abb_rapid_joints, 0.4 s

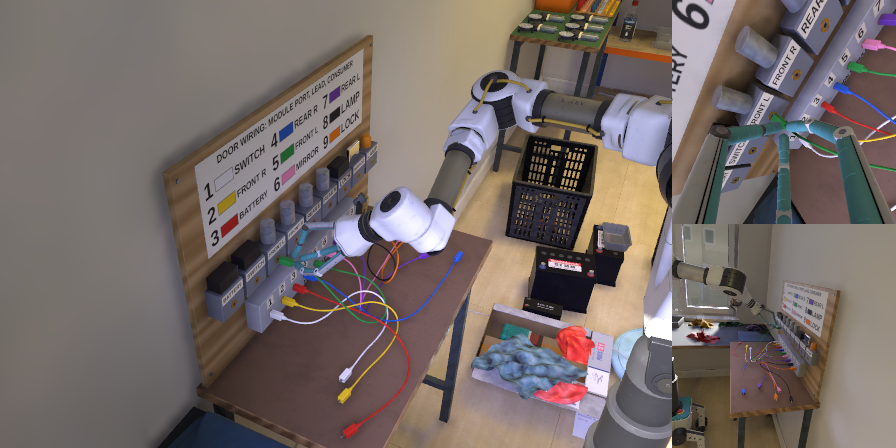R joints 86 28 -114 109 25 -77 -71, 702 -53 218, 76 -9 -64, -64 8 -77, 8, tips 0 -10 200, 9 5 200, -10 6 199. Torso joints 434. Base. Camera 268 869 1025, 29 -76 -58, -93 -36 0
MoveAbsJ [86.0,28.3,-113.9,109.3,24.7,-76.8,-71.3], vmax, fine, tool0;
g_MoveTo 8.2;
Set_thumb [0.0,-9.9,199.5];
Set_index [9.0,5.1,199.5];
Set_middle [-9.8,5.7,199.2];
Set_torso [434.4];
Set_base [0.0,0.0,0.0];

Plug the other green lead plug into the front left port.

MoveAbsJ [85.4,27.9,-114.1,107.5,24.5,-75.6,-71.6], vmax, fine, tool0;
g_MoveTo 0.0;
Set_thumb [0.0,-3.2,199.6];
Set_index [2.0,1.5,199.6];
Set_middle [-3.3,2.3,199.2];
Set_base [0.1,0.0,0.0];
